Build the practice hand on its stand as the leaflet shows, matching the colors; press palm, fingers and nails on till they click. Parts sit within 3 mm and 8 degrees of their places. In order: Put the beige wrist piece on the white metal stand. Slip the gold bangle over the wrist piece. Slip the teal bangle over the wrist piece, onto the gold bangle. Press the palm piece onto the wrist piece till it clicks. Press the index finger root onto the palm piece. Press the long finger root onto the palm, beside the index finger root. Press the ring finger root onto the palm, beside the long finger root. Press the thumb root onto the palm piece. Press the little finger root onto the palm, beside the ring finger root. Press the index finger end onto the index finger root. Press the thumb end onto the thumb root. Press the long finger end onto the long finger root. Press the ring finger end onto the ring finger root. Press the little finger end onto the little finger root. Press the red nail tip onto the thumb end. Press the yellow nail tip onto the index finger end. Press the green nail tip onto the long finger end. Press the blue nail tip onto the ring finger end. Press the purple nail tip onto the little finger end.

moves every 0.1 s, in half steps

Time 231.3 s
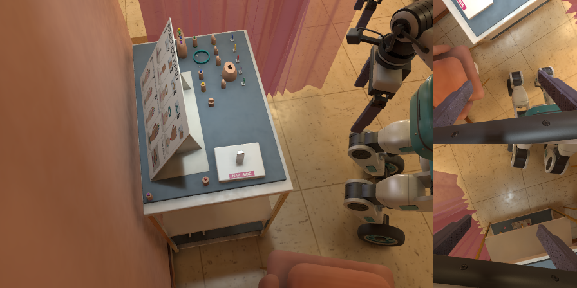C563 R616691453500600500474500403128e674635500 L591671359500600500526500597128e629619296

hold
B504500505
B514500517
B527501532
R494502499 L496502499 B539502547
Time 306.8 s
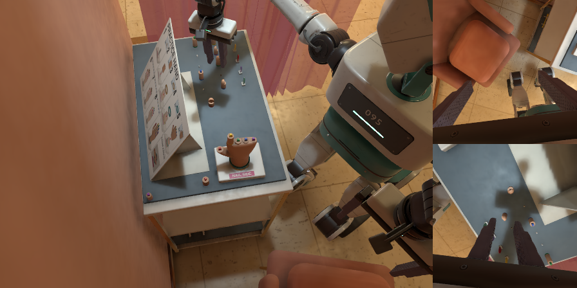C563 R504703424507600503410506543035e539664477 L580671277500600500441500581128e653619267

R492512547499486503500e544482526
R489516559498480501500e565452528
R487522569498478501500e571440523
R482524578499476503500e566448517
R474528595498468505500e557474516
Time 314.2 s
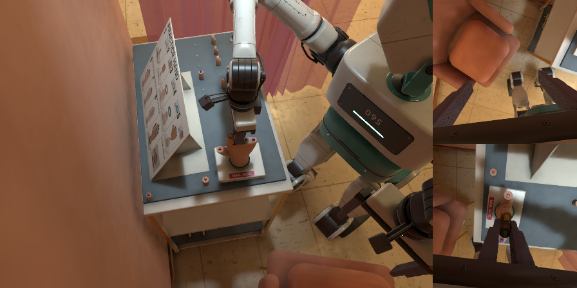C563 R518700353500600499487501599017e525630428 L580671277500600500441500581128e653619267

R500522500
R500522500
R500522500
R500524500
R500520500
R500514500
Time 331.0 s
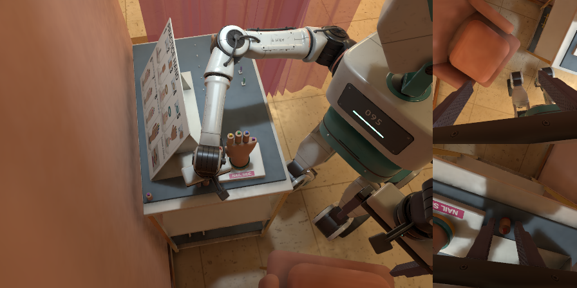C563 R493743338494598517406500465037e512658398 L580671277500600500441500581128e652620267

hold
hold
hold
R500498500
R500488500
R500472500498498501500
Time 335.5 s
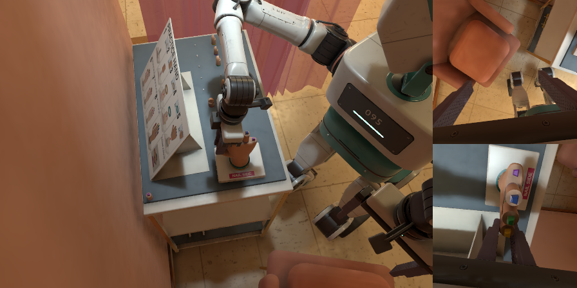C563 R504712351483598498513500401019e514648428 L579671277500600500441500581128e652619267

hold
hold
R500496500
R500486500
R497466503
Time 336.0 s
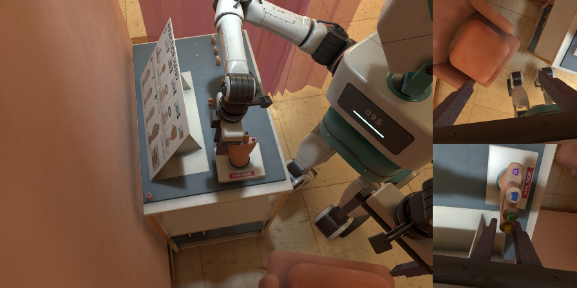C563 R504709351483598497512500401030e514647428 L580671277500600500441500581128e652619267

R492446512
R489432529e516478521
R486422552e520480541
R488428567
R493442564
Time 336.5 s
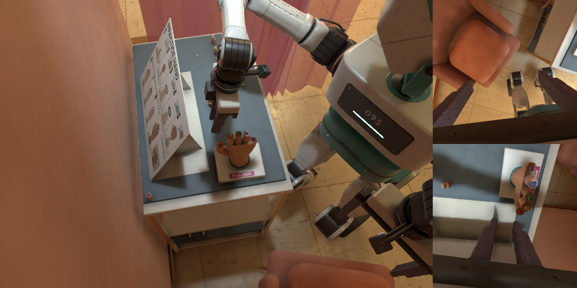C563 R501691362483598497513499401030e518643436 L580671277500600500441500581128e652620267

R498460551
R500474535
R500486520
hold
hold
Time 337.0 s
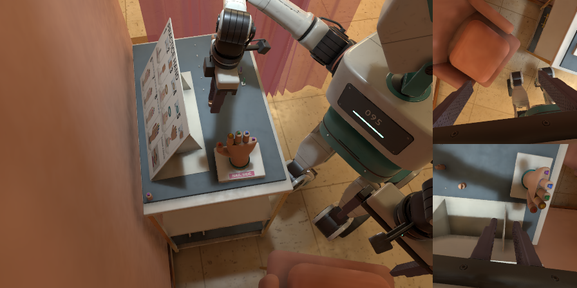C563 R501684370483598497513499401030e520643442 L580671277500600500441500581128e652620267

hold
B500500496
B500500485
B500500469
R499500503 B500500455
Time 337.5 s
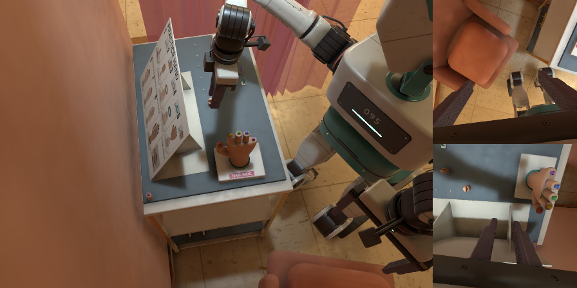C563 R501684376483598499508500400030e523643447 L575671280500600500445500583128e647620266

R500500504 L497500504 B500500444
B500500436
B500500432
B500500432
R500500500 B500500437
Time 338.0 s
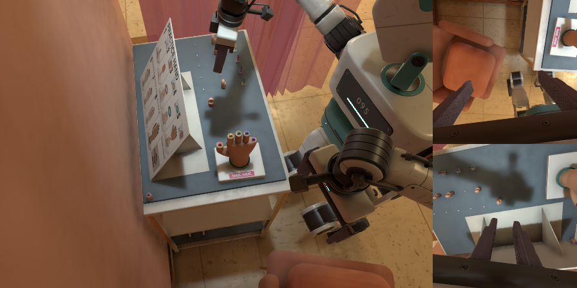C563 R505684408483598503483500401030e544644471 L553671296500600500467500594128e620620266

B500500445
B500500457
L500500497 B500500471
R500500497 B500500487
R498500496 L503500497
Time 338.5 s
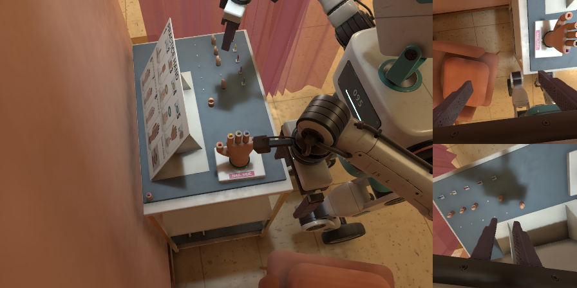C563 R511684426483598505469499405030e559644483 L543671308500600500481500598128e605620268

L501500498
hold
hold
L500500500
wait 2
E506503
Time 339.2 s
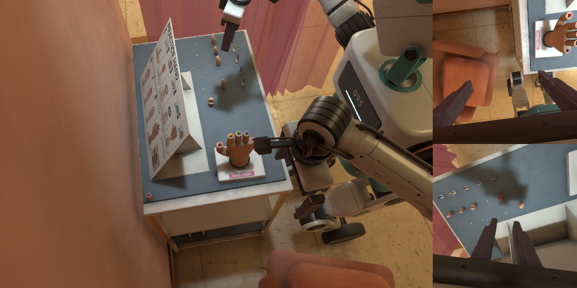C563 R511684425483598505470500405030e559643482 L543671308500600500480500598128e605620268

E527514
E557531
E585546
E597552
E589547
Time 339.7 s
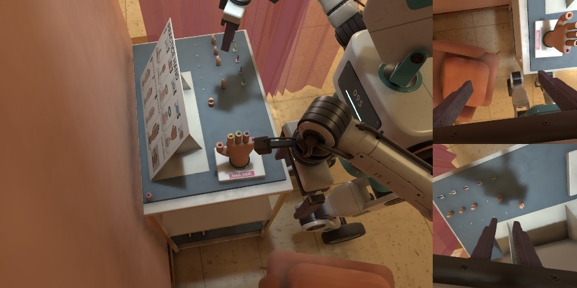C563 R511684425483598505470500405030e559643482 L543671308500600500480500598128e605620268

E561532
hold
hold
hold
hold
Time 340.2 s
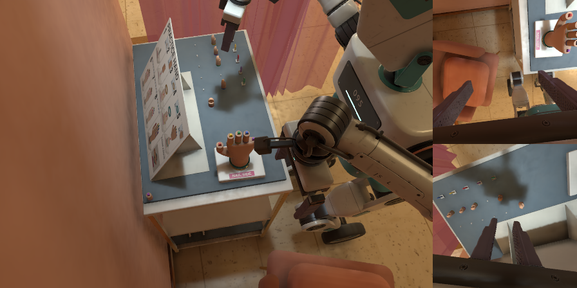C563 R511684425483598505470500405030e559643482 L543671308500600500480500598128e605620268

hold
hold
L488506502e486508496
L474516504e471518495
L452532508501502504500
L430544511503506508500
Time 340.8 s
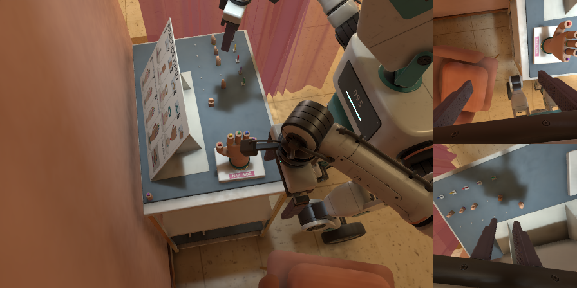C563 R511684425483598505470500405030e559643482 L535676309498600501481499598128e599623268

L408552516505514515500
L395560520508520525460e460528501
L391562520508522529460e463530498
L391562520506522532460e463534498
L389562522506522532500e461538498
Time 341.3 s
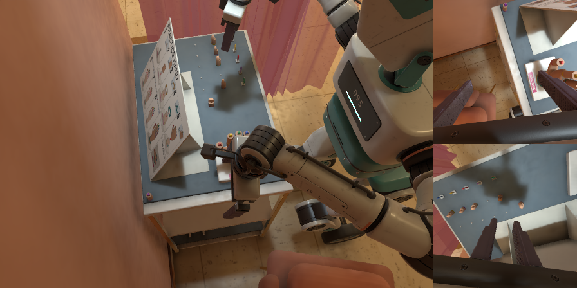C563 R511684425483598505470500405030e559643482 L506693314477597509502491600120e587631269

L389562520504522532500e460540501
L389560520504520532460e459542503
L389560522503520533460e460548505
L389560522501520535464e458552508
L391562522501520535500e458554512
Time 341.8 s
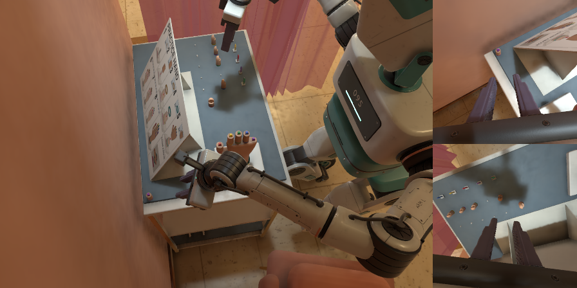C563 R511684425483598505470500405030e559643482 L476710320453586519524492597033e575644271

L393562521499518534500
L395560520498516532500
L407556519499512523500
L422550513499508515500
L446536510499504511500
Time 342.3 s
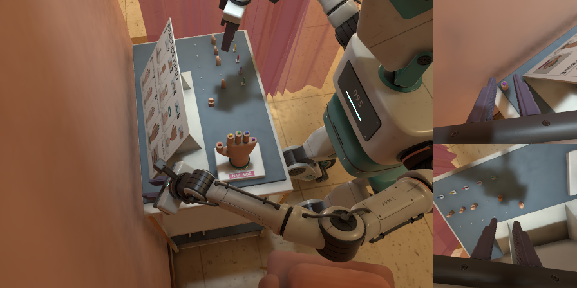C563 R511684425483598505470500405030e559643482 L452726325439575524536499593033e562662279

L468522506
L485508501
hold
hold
hold
hold
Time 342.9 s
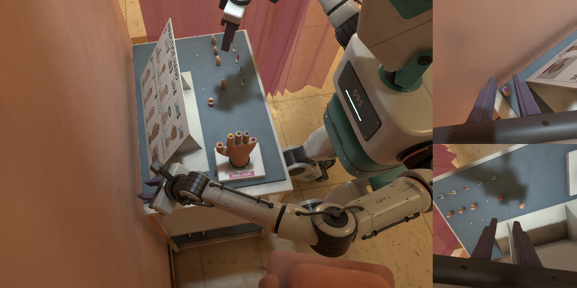C563 R511684425483598505470500405030e559643482 L449728326438574524536500593033e560666282

L497512499500498500500
L497528499e496504508
L497548499e494516508
L497556499
L500548500
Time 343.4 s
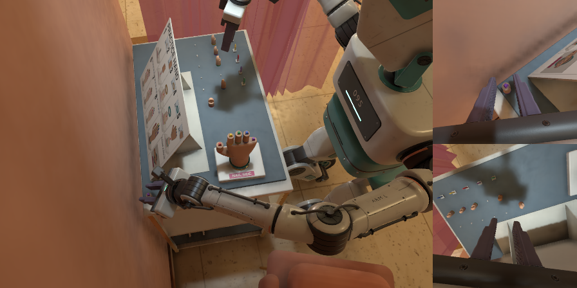C563 R511684425483598505470500405030e559644482 L448737325437574524536500593033e559670284

L501528502500500500473
L501514502
hold
hold
hold
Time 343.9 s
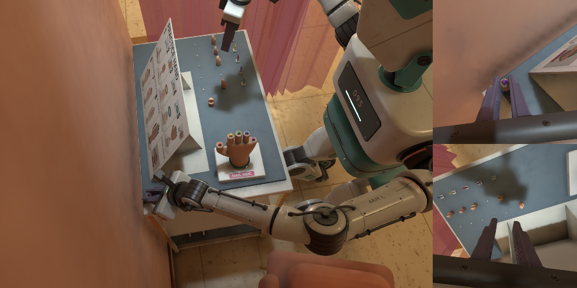C563 R511684425483598505470500405030e559644482 L448741326437574524536500593016e559672284

hold
L502498499
L502486499
L509476501
L539472508497506499500
L573472516494514496500
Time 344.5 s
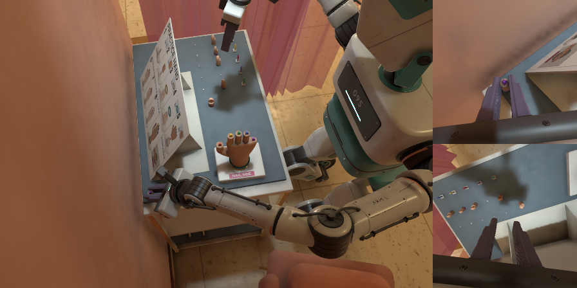C563 R511684425484599505470500405030e559644482 L452737326438575524537501593016e561667281

L601474519492530490500e540456442
L617478522489548487500e541474440
L621480523489560487500e541496440
L623482522491564486500e537508447
L625484519494566487500e537514452
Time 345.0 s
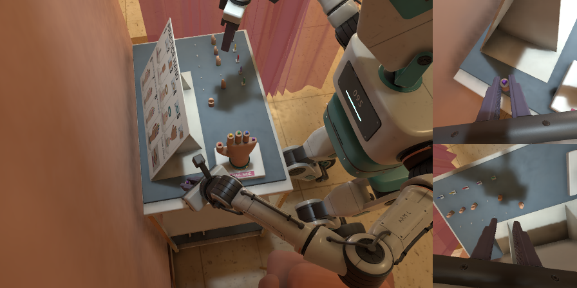C563 R511684425484599505470500405030e559643482 L483731332459582539573503568016e572661265

L625484519499568490500e533514459
L625488521501568491500e530518465
L625490521504566494500e529522467
L626494523509566495500e525522473
L625498528513566496500e518526479
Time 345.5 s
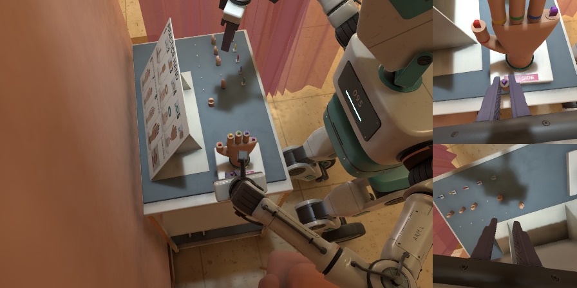C563 R511684425483599505470500405030e559643482 L517727337494583555599499513016e581665255

L623506533516564497500e513536483
L617514535518560498500e507538489
L603528535516546499500e506534492
L581538534512530498500e504528494
L550536523506514500500e501524497
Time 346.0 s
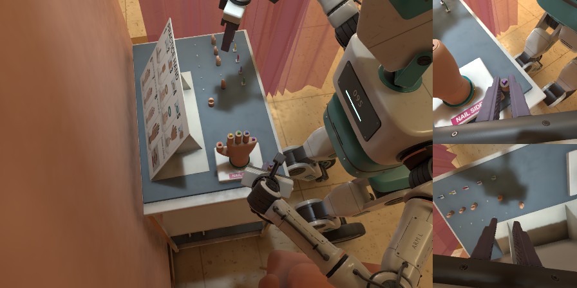C563 R511684425483599505470500405030e559644482 L546733347523575562594500466016e583674251

L521528512502504499500e498518501
L506516504e500504500
Le500500500
hold
hold
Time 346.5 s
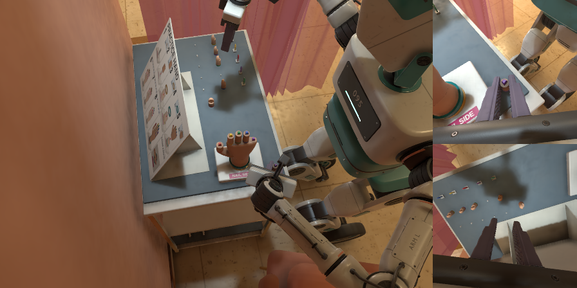C563 R511684425484598505470500405030e559644482 L549737348524574562593500464016e583676251

L499508498
L499516498
L500520500
L500518500
L500510500
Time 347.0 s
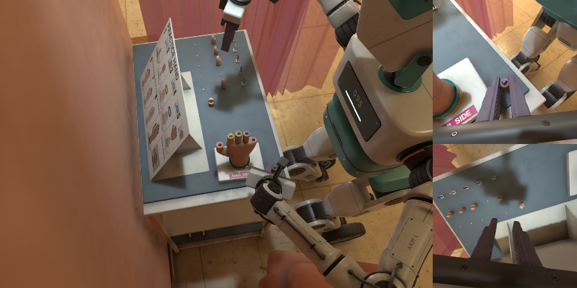C563 R511684425483598505470500405030e559644482 L549741348524574562593500464016e583678252

hold
hold
L500500500500500500511
hold
hold
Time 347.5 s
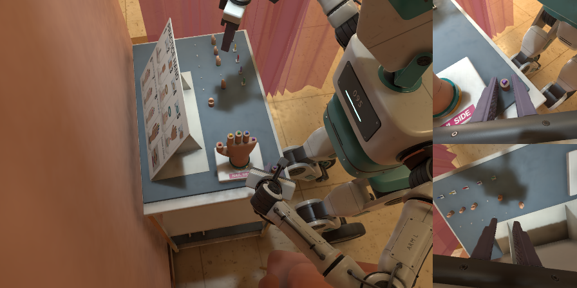C563 R511684425483598505470500405030e559644482 L549741348524574562593500464027e583678252

hold
L500498500
L500488500
L500476500499502503500
L499470498496506506500
L499472496493510511500
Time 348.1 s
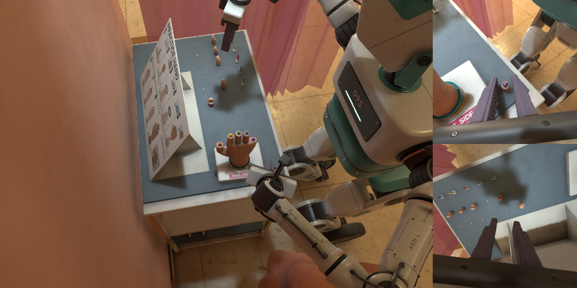C563 R511684425483598505470500405030e559644482 L549737348524576561593501463027e583676252

L498478494489514516500
L499480490484520522506
L501474485476530529500e487448517
L505468484467540534500
L509464489461548536500
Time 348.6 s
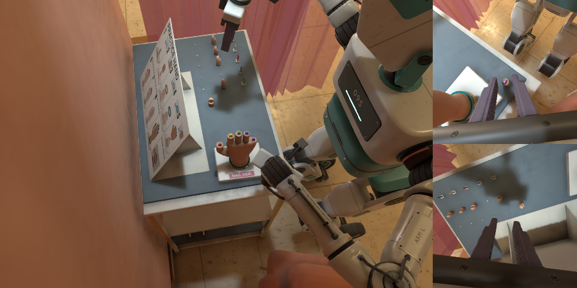C563 R511684425483598505470500405030e559643482 L549730345516590540579513440033e580664255

L509466497457554535500
L500486506458554531500e456436576
L492512513463546521500e453454581
L490524514475528513500
L492522509487514506500
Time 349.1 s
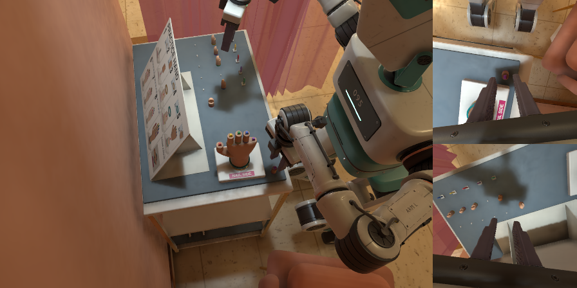C563 R511684425484598505470500405030e559643482 L549728347501600502543501410033e569651274

L497514503
L499506503500502500500
hold
hold
L499512498
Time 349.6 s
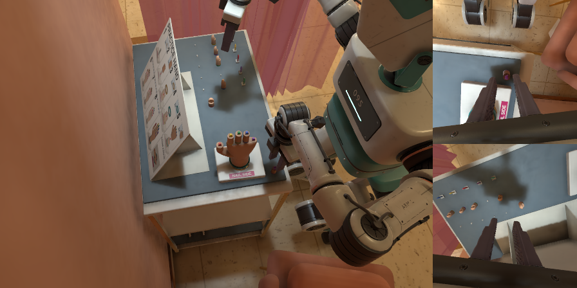C563 R511684425483598505470500405030e559643482 L548730347500600500540500408033e568651276

L501526496500498500500
L501544496
L499556498
L500548500
L500530500502500499474
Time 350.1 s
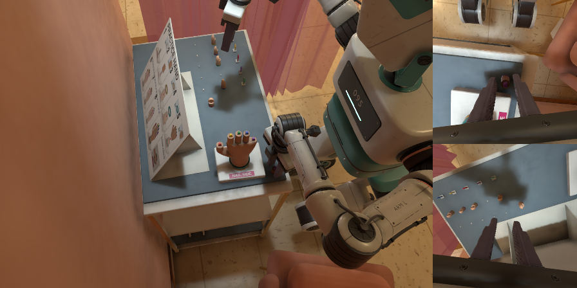C563 R511684425483598505470500405030e559643482 L548741346500600500541500409033e566657275

L500512500
L500504500
hold
hold
hold
